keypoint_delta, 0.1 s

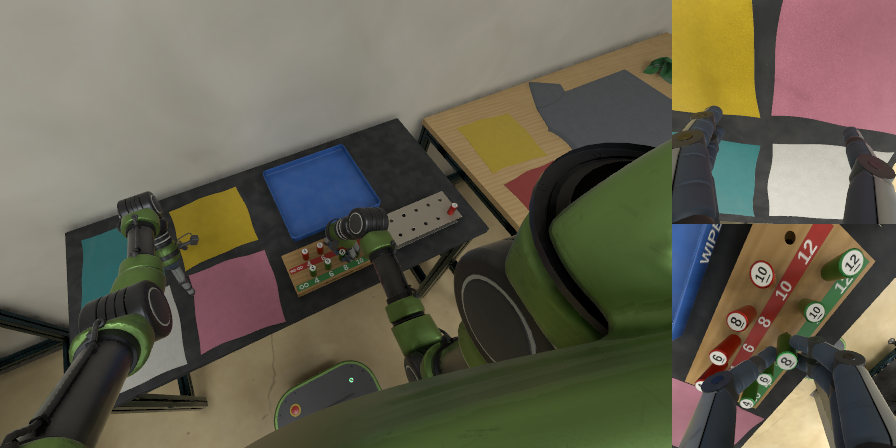R 18 857 397, 2 100 -2, 90 -3 -43, 12, tips 0 -15 145, 12 15 146, -12 14 147. L -444 860 347, 0 100 0, 43 0 -90, 126, tips 0 75 145, 12 -74 147, -12 -74 147. Base. Camera 945, 0 86 50, 100 0 0

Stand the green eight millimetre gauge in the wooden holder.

R501503500510499495489500505t500511496i500491497m500490496 B500500500
